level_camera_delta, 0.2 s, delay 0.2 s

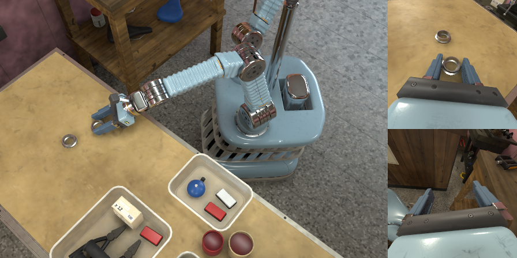R -46 1024 1306, -68 45 -59, -74 -38 56, 94. L -313 1023 633, -86 46 -20, -22 0 97, 47. Camera 1961, -1 86 51, 100 1 0

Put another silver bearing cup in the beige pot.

R500500500 L507489495500499499490
